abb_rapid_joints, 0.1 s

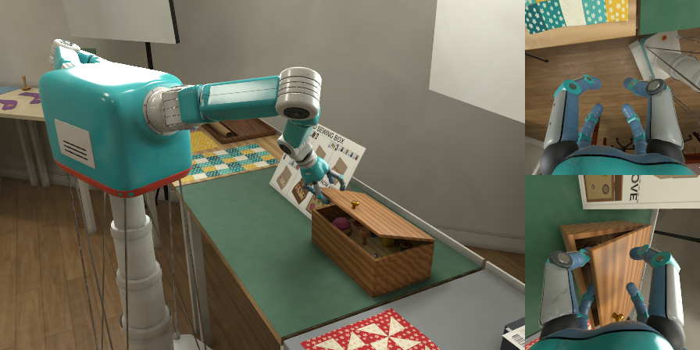R joints 79 95 -114 129 -147 50 -33, 397 -468 190, 50 -22 -84, 26 -88 39, 67, tips 0 -40 123, 39 0 123, 0 40 123, -40 0 123. L joints 66 88 -84 129 -97 67 -18, 333 361 199, 1 -1 -100, 27 -96 1, 45, tips 0 29 123, 29 0 123, 0 -29 123, -30 0 123. Torso joints 560. Base. Camera -690 -1235 825, 66 63 -40, 68 -73 -3
T_ROB_R: MoveAbsJ [78.9,95.4,-113.7,128.7,-146.5,50.1,-33.2], vmax, fine, tool0;
T_ROB_R: g_MoveTo 66.5;
T_ROB_R: Set_thumb [0.0,-39.8,123.2];
T_ROB_R: Set_index [39.3,0.0,122.8];
T_ROB_R: Set_middle [0.0,40.1,122.7];
T_ROB_R: Set_ring [-39.9,0.0,122.6];
T_ROB_L: MoveAbsJ [66.5,88.1,-84.3,128.8,-97.5,66.7,-18.0], vmax, fine, tool0;
T_ROB_L: g_MoveTo 45.4;
T_ROB_L: Set_thumb [0.0,29.4,123.3];
T_ROB_L: Set_index [29.5,0.0,123.3];
T_ROB_L: Set_middle [0.0,-29.4,122.9];
T_ROB_L: Set_ring [-29.9,0.0,123.2];
Set_torso [560.0];
Set_base [0.0,0.0,0.0];

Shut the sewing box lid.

T_ROB_R: MoveAbsJ [79.0,95.4,-113.6,128.5,-146.3,50.0,-33.4], vmax, fine, tool0;
T_ROB_R: Set_thumb [0.0,-39.4,123.1];
T_ROB_R: Set_index [39.0,0.0,122.9];
T_ROB_R: Set_middle [0.0,39.9,122.7];
T_ROB_R: Set_ring [-40.8,0.0,122.6];
T_ROB_L: g_MoveTo 45.6;
T_ROB_L: Set_thumb [0.0,30.1,123.3];
T_ROB_L: Set_index [29.6,0.0,123.3];
T_ROB_L: Set_middle [0.0,-29.5,122.9];
T_ROB_L: Set_ring [-29.9,0.0,123.1];
Set_base [0.3,0.0,0.0];
